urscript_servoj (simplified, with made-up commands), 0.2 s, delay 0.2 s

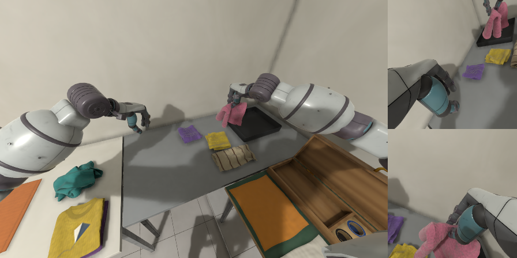R joints 70 65 -52 114 37 -60 52, 758 -335 1131, 34 1 -94, 94 0 34, 1, tips 14 41 153, 30 60 154, 2 65 156. L joints 64 49 -42 121 55 -76 25, 660 149 1105, 8 -4 -100, -86 50 -9, 25, tips 21 -36 153, 30 -81 155, 6 -81 154. Torso joints 531. Base. Head -10 42. Camera 158 -13 1514, 73 -13 -67, -17 -98 0
right: servoj([1.2177, 1.1343, -0.9144, 1.9956, 0.6486, -1.0444, 0.9084])
right: rq_move(252)
right: set_thumb([0.014, 0.041, 0.153])
right: set_index([0.030, 0.060, 0.154])
right: set_middle([0.002, 0.065, 0.156])
left: servoj([1.1107, 0.8505, -0.7327, 2.1050, 0.9597, -1.3289, 0.4311])
left: rq_move(202)
left: set_thumb([0.021, -0.036, 0.153])
left: set_index([0.030, -0.081, 0.155])
left: set_middle([0.006, -0.081, 0.154])
set_torso([0.531])
set_base([0.000, 0.000, 0.0000])
set_head([-0.1746, 0.7344])

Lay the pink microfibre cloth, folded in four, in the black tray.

right: servoj([1.2175, 1.1384, -0.9128, 2.0006, 0.6503, -1.0452, 0.9107])
right: rq_move(255)
right: set_thumb([0.025, 0.078, 0.139])
right: set_index([0.028, 0.038, 0.143])
right: set_middle([0.007, 0.049, 0.148])
left: servoj([1.1115, 0.8521, -0.7320, 2.1107, 0.9598, -1.3320, 0.4344])
left: rq_move(203)
left: set_thumb([0.022, -0.035, 0.153])
left: set_index([0.030, -0.080, 0.155])
left: set_middle([0.006, -0.080, 0.154])
set_base([0.104, 0.006, -0.2047])
set_head([-0.1757, 0.7346])
